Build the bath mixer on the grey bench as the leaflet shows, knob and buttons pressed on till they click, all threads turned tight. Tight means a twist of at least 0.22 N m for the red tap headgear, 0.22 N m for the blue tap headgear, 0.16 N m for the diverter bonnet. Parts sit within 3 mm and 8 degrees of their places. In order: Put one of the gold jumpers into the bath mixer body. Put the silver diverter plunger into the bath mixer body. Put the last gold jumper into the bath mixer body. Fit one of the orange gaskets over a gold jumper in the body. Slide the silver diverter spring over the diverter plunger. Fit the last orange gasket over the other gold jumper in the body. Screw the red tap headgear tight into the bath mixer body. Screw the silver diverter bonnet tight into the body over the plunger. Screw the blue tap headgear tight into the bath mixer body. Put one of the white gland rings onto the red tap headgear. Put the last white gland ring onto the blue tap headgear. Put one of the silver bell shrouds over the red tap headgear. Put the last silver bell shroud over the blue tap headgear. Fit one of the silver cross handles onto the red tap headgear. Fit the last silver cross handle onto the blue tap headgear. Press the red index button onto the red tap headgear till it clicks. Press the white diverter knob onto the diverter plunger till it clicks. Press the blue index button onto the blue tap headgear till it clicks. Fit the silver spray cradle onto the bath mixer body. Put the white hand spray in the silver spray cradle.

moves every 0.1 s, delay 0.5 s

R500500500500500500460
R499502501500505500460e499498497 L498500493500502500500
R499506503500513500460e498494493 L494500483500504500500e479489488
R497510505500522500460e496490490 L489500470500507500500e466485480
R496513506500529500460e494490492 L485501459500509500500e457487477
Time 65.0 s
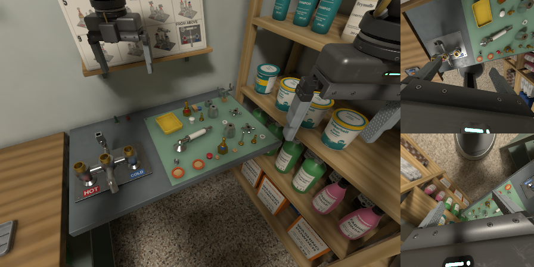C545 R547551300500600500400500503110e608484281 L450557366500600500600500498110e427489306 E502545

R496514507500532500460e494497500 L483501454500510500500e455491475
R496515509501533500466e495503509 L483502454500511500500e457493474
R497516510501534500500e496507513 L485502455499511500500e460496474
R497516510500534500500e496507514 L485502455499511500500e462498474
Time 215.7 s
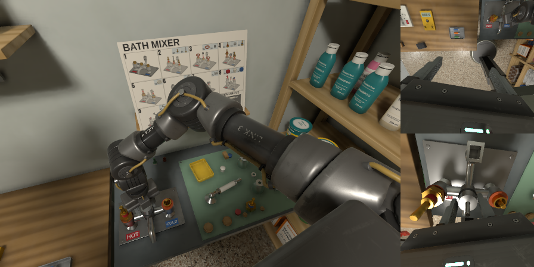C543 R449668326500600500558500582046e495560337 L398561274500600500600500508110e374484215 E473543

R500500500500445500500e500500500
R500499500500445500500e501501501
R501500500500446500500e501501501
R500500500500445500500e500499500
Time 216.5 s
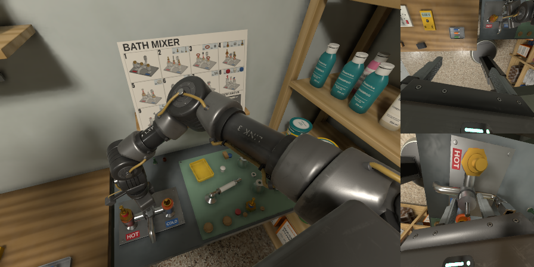C543 R449668326500600500415500552046e496559337 L398560274500600500600500508110e375484215 E473543

R501500501500500500482
hold
hold
hold
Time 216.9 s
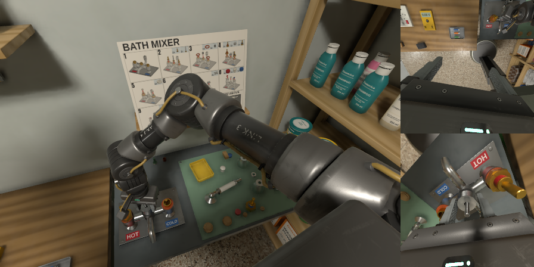C543 R449668325500600500400500501046e494557336 L398560274500600500600500508110e374484215 E473543

R499499500500502501500
R499500500500519501500
R499500500500540501500
R499500500500552501500
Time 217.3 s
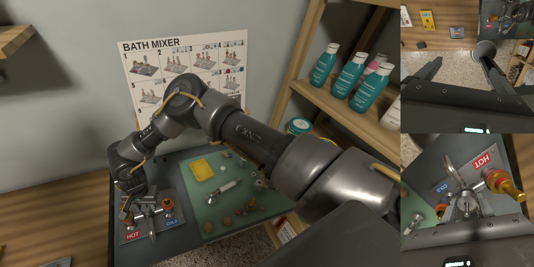C543 R449668326501600500400501501038e494557336 L398560274500600500600500508110e374484215 E473543

R499500500500556501500
R499500500500555501500
R499500500501555501500
R499500499501556501500
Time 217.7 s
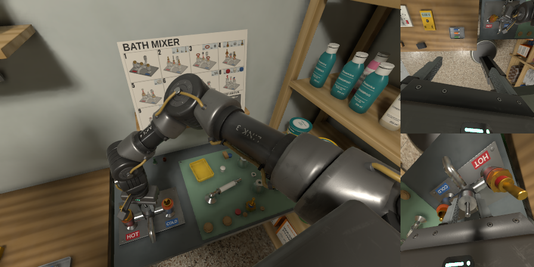C543 R449668326501600500402501519038e495559337 L398560274500600500600500508110e375484215 E473543

R499500499501555501500
R499500499501555501500
R499500499501555501500
R499500499501555500500
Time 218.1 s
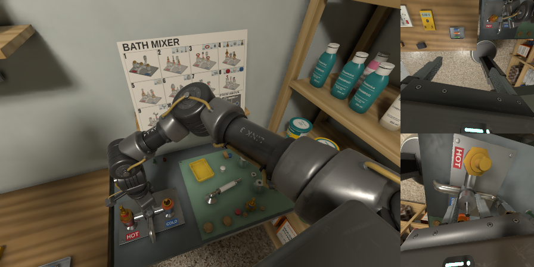C543 R449668326501600500447501585038e499566338 L398560274500600500600500508110e374484215 E473543

R499500499501554500500e501504499
R499500499501555500500e498499499
R499500499501555500500e498499499
R499500499501555500500e500498500
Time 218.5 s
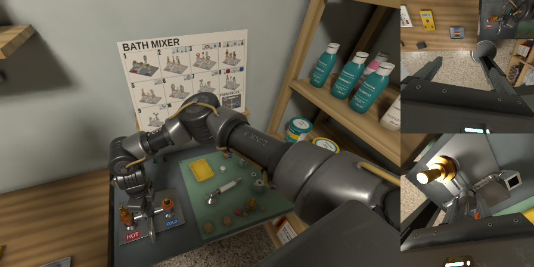C544 R449668326500600499527501596038e502573339 L398560274500600500600500508110e374484215 E473543

R499500499501555500500
R499500499500555500500e499502499
R499500499500556500500e498500499
R499500499500556500500e497499499
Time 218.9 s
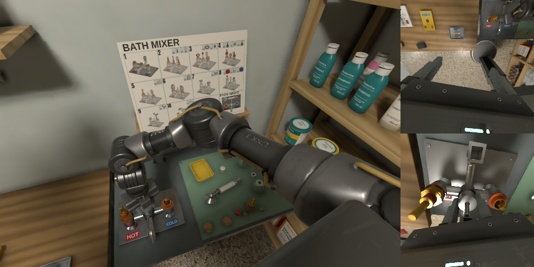C543 R449668326500600499589500546038e502575339 L398560274500600500600500508110e374484215 E473543

R499500499500555500500e500499500
R499500499500555500500e498500499
R499500499500554500500e500498500
R499500499500556500500e501500500
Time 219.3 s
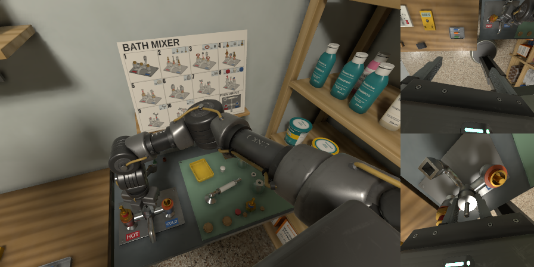C543 R449668326500600500594500467038e503575339 L398561274500600500600500508110e374484215 E473543

R499500499500556500500e498500499
R499500499500555501500e500500500
R499500499500555501500e499500500
R499500499500555500500
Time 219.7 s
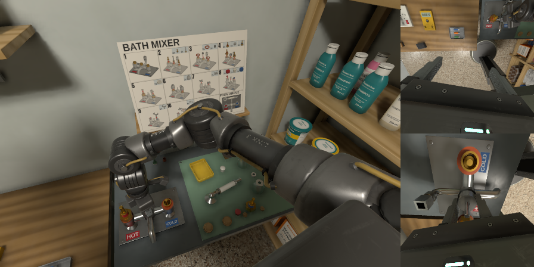C543 R449668326500600500540500408038e502575339 L398560274500600500600500508110e374484215 E473543

R499500499500554500500
R499500499500537500500
R499500499500516500500
hold
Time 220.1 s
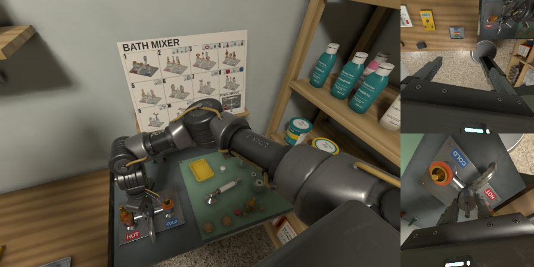C543 R449669326500600500460500409038e502575339 L398561274500600500600500508110e374484215 E473543

hold
R500500500500500500500
hold
hold
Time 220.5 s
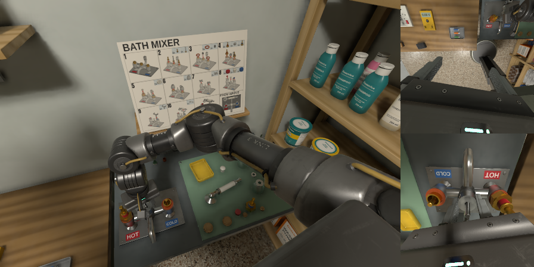C544 R449668326500600500413500450038e503579338 L398560274500600500600500508110e374484215 E473543

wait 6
R500500500500500500510
R500500500500500500508
hold
hold
R500500500500489500500
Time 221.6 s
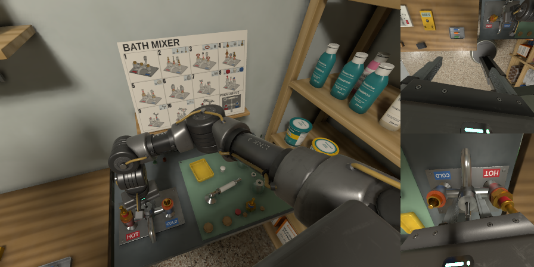C543 R449668326500600500413500451038e504579339 L398561274500600500600500508110e374484215 E473543

R500500500500467500500
R499499499500451500500
R499499499500446500500e495485501
R500500499500445500500
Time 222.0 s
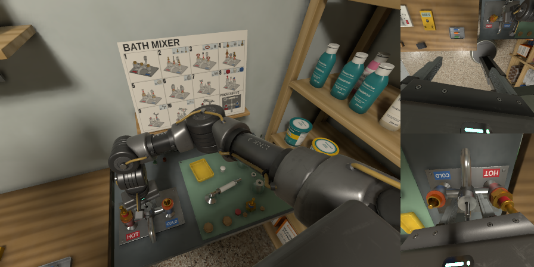C543 R449669326500600500413500450046e504579339 L398561274500600500600500508110e374484215 E473543

R500499500500444500500
R500499500500444500500e495485500
R500500500500445500500
R500500500500446500500e492483498
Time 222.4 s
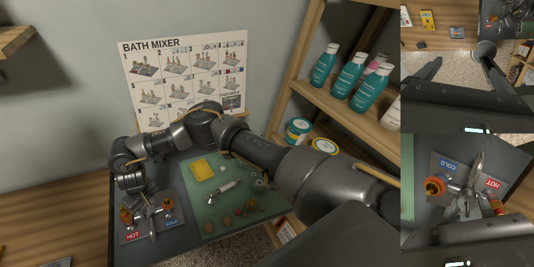C543 R449669326500600500457500410046e502575339 L398561274500600500600500508110e374484215 E473543

R500500500500445500500
R500499500500445500500
R501499500500445500500
R500500500500445500500
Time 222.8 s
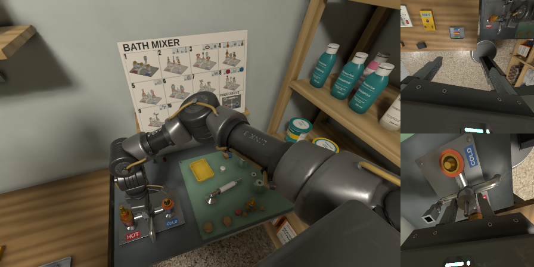C543 R449669326500600500538500407046e500569339 L398561274500600500600500508110e374484215 E473543

R500500500500446500500e494492497
R500500500500445500500e498498499
R501500500500445500500e501502501
R501500500500445500500e499500500
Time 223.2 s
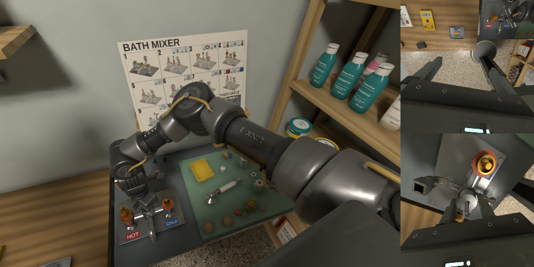C543 R449668326500600500597500474046e497562338 L398561274500600500600500508110e374484215 E473543

R500500500500444500500e500500500
R500499500500445500500e499500500
R500500500500445500500e499501500
R500500500500445500500e498499499
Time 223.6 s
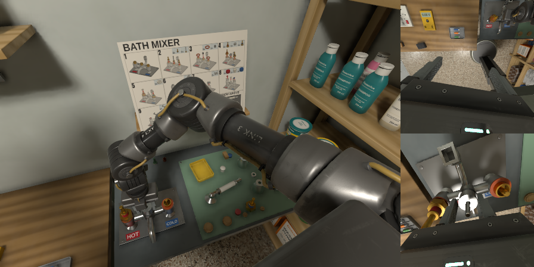C543 R449669326500600500590500543046e496560337 L398561274500600500600500508110e374484215 E473543

R500500500500445500500e500501500
R500499500500445500500e501503501
R501500500500445500500e499499500
R500500500500444500500e498498499
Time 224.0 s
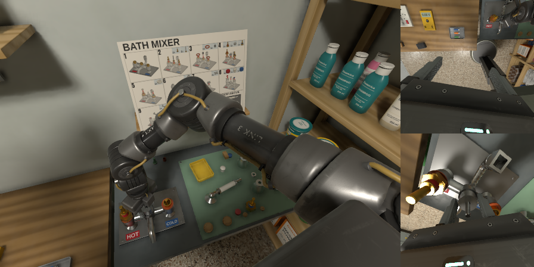C543 R449668326500600500519500598046e495560337 L398560274500600500600500508110e375484215 E473543

R500500500500445500500e499501500
R500500500500445500500e500499500
R500500500500446500500
R500499500500456500500
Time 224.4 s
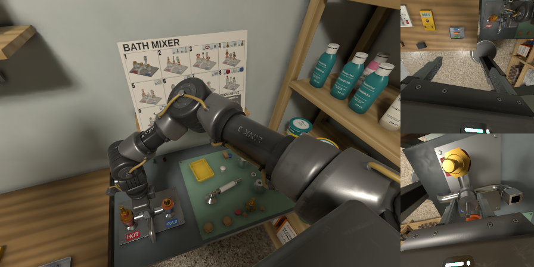C543 R449668326500600500441500581046e495560337 L398560274500600500600500508110e374484215 E473543

R501499500500476500500
R501500500
hold
R500500500500500500482
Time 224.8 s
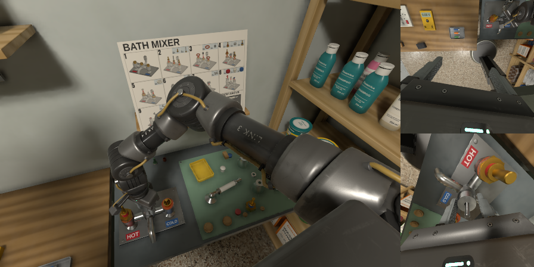C543 R449668326500600500403500523046e494558336 L398560274500600500600500508110e374484215 E473543

hold
hold
hold
hold
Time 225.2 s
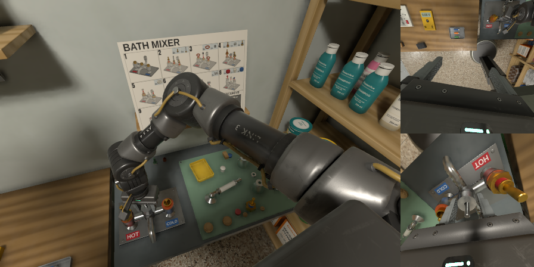C543 R449668326500600500400500501046e494556336 L398560274500600500600500508110e374484215 E473543

hold
R499500500500511500500
R499500500500532500500
R499500500500548500500
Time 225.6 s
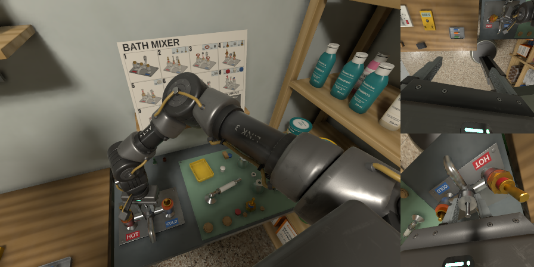C543 R449668326500600500400500501038e493556336 L398560274500600500600500508110e374484215 E473543

R499500500500555500500
R499500500500555500500
R499500500500555500500
R499500500500556500500
R499500499500555500500
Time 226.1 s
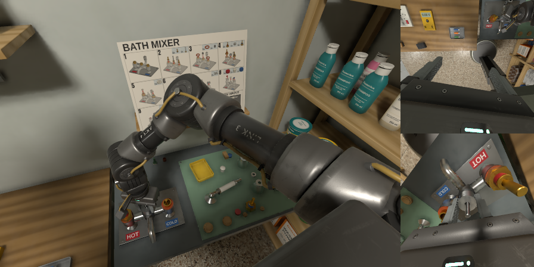C543 R449668326500600500405500531038e495560337 L398560274500600500600500508110e374484215 E473543

R500500499501555501500
R500500499501556501500
R500500499500556500500
R499500499500555500500
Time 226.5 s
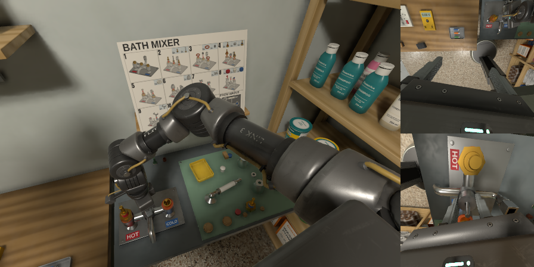C543 R449668326501600500458500591038e499567338 L398560274500600500600500508110e374484215 E473543

R499500499500556500500e501505499
R499500499500556500500
R499500499500555500500e500501500
R499500499501555500500e500499500
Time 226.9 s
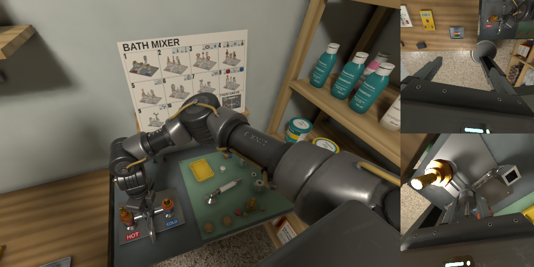C544 R449668326500600500537500593038e502573339 L398560274500600500600500508110e374484215 E473543

R499500499501554500500e501499500
R499500499500554500500e500498500
R499500499500555500500e501500500
R499500499500555500500e500500500
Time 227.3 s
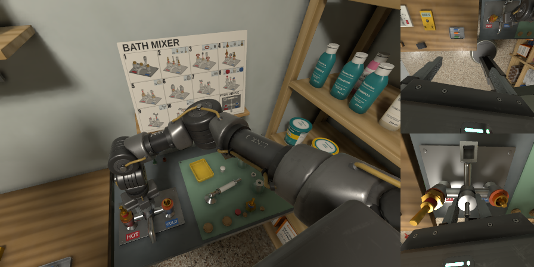C543 R449669326500600499593500535038e502576339 L398561274500600500600500508110e374484215 E473543

R499500499500555501500e499500500
R499500499500555501500e499500500
R499500499500555501500e500502500
R499500499500555501500e500502500
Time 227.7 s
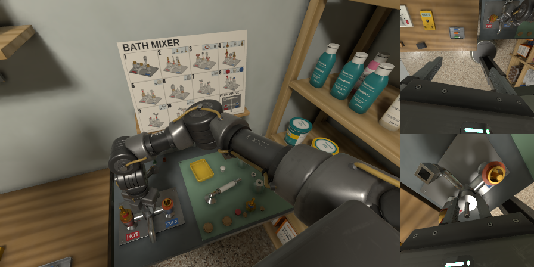C543 R449669326500600500590500457038e502575339 L398560274500600500600500508110e374484215 E473543

R498500499500555500500e499501499
R498500499501555500500e500502499
R498500499501549501500
R499500499501538501500
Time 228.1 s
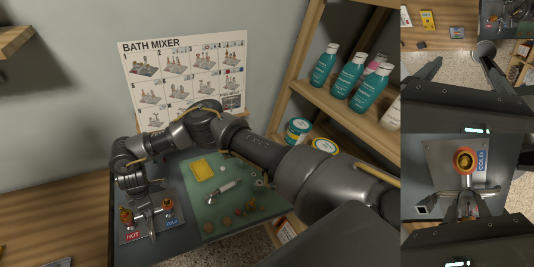C543 R449669326500600500520500402038e503575339 L398561274500600500600500508110e374484215 E473543

R499500499500523501500
R499500499500510500500
R499500499500503500500
hold
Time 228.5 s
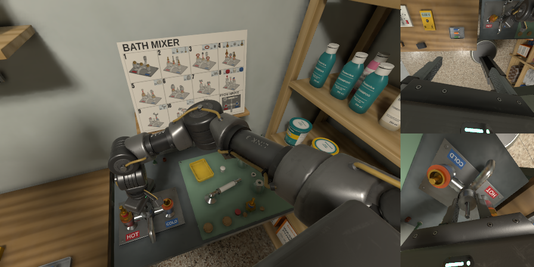C543 R449669326500600500452500412038e503577339 L398560274500600500600500508110e374484215 E473543

R499500499
R499500499500503500500
R499500499500509500500e500498500
R499500499500511500500
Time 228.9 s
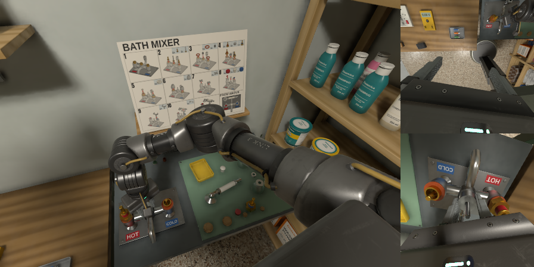C543 R449669326500600500428500430037e503579339 L398560274500600500600500508110e374484215 E473543

hold
hold
R499500499500505500500e499498500
R499500499500508500500
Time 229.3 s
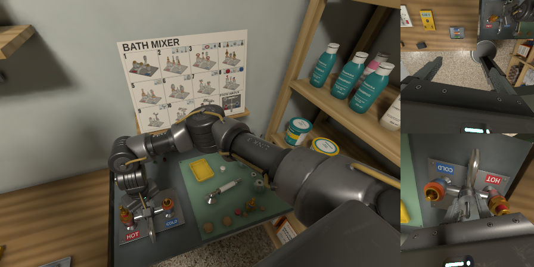C544 R449669326500600500426500433037e503578339 L398560274500600500600500508110e374484215 E473543

R499500499500506500500
hold
hold
R499500499500505500500
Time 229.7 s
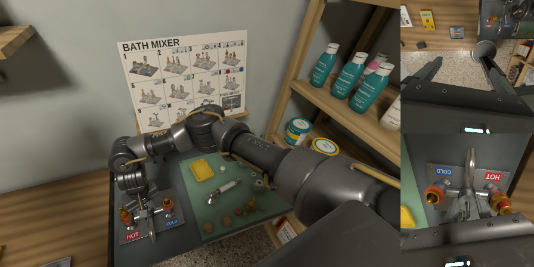C543 R449669326500600500419500441037e503578339 L398560274500600500600500508110e374484215 E473543

R499500499500509500500
hold
hold
R499500499500501500500
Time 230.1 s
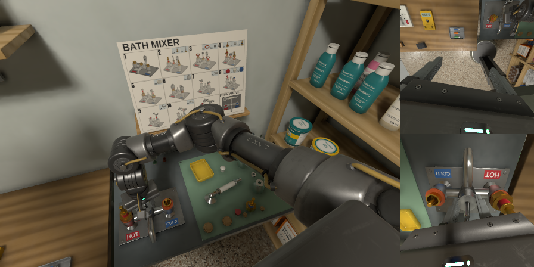C544 R449669326500600500416500446037e503578339 L398560274500600500600500508110e374484215 E473543

hold
R499500499500501500500
R499500499500505500500
R499500499500508500500
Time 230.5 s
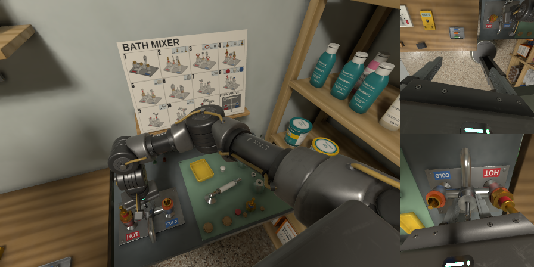C543 R449669326500600500412500452037e503579338 L398560274500600500600500508110e374484215 E473543

R499500499500507500500
hold
hold
R499500499500500500510
R499500499500500500509
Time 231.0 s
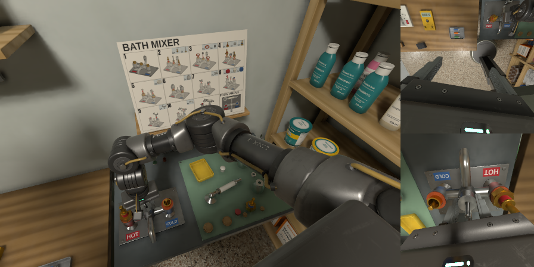C544 R449669326500600500409500458037e504579338 L398560274500600500600500508110e374484215 E473543

hold
hold
R501500500500497500500
R501500500500481500500
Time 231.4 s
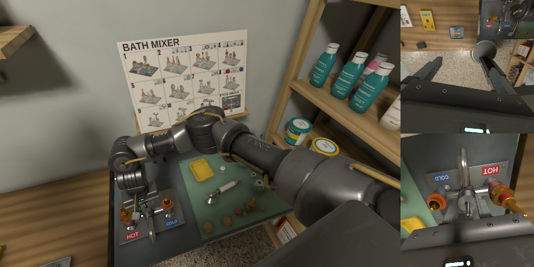C543 R449669326500600500408500460043e504579338 L398560274500600500600500508110e374484215 E473543

R501500500500465500500
R500499500500457500500e497487502
R499499500500455500500
R500500500500455500500
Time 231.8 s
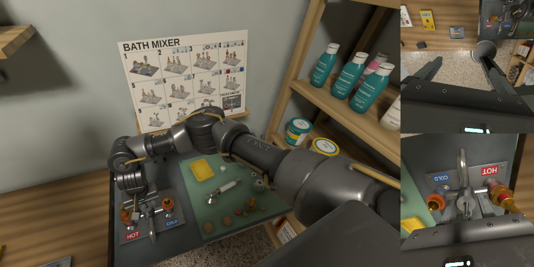C543 R449669326500600500410500455046e504580338 L398560274500600500600500508110e375484215 E473543

R500500500500459500500
R500500500500474500500
hold
R501499500500499500500
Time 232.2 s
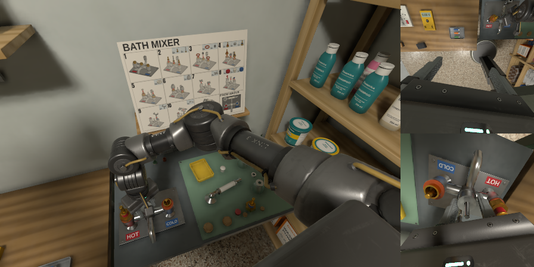C543 R449669326500600500454500411046e502575339 L398560274500600500600500508110e374484215 E473543

R501499500500500500482
hold
R500500500
hold
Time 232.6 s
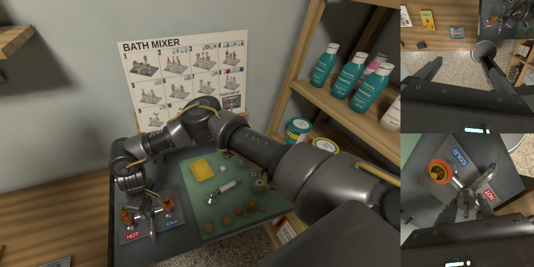C543 R449669325500600500484500401046e501573339 L398560274500600500600500508110e374484215 E473543

hold
hold
R500500499500501500500
R500500499500505500500
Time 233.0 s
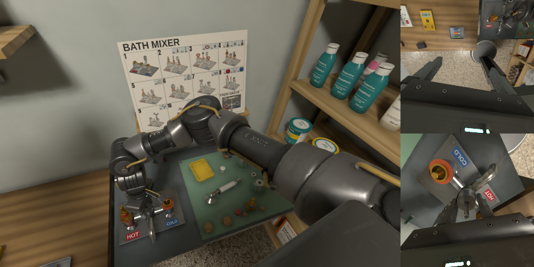C543 R449669326500600500484500401037e502573339 L398560274500600500600500508110e374484215 E473543

R500500499500508500500
R500500499500507500500
hold
hold
R500500499500503500516
